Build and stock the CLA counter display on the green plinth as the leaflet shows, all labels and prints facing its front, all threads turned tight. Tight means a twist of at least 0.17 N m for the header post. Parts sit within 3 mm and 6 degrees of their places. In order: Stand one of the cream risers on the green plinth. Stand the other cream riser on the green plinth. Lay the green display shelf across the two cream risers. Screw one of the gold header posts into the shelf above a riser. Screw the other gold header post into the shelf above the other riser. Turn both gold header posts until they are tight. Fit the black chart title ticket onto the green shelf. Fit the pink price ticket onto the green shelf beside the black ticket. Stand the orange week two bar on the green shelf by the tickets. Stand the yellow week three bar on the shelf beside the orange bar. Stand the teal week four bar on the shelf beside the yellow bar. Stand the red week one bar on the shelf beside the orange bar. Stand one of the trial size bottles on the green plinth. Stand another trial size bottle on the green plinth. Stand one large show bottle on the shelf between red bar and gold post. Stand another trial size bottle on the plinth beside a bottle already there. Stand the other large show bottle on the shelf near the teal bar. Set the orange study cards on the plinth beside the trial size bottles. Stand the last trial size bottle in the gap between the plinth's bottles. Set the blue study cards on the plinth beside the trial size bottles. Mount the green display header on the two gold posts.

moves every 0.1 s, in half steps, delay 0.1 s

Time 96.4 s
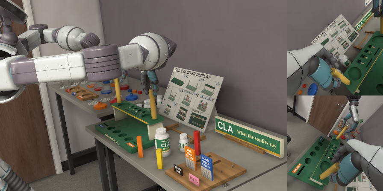C517 R498620651502600501438500578033t521532653i534585655m509585655e462558536 L447622730499600499404499472033t521469653i534415654m509415654e333553798

R501502504496400501500e533510609 L500500500502402500500
R500502504496394500500e530498617 L500502500504394502500
R499500506496390500500e522482616 L502500500504390502500
R500502504496388500500e516480611 L500502498504390502500e635474450
R500502504494388499500e509470602 L500502496503390504500e624446439
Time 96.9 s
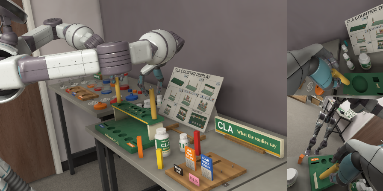C517 R498620652500600503401501487033t521532653i534585655m509585655e469558562 L447623730501600498473498404033t521469653i534415654m509415654e362547790

R498498504494388497500e501434593 L500500498503390504500e612418429
R496498501496412500500e495430570 L500496500503412504500e580420437
R498494500496454500500 L496494500503454504500
L496498500501486504500
hold
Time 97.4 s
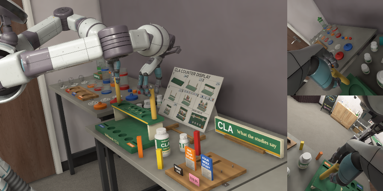C517 R497620652500600501419501441033t521532653i534585655m509585655e468548575 L447622730500600499523499403033t521469653i534415654m509415654e377534779

R500500500
hold
Rt500501500i500498500m500498500 Lt500499500i500501500m500501500
Rt500504500i500495500m500495500 Lt500495500i500505500m500505500
Ri500495500m500495500
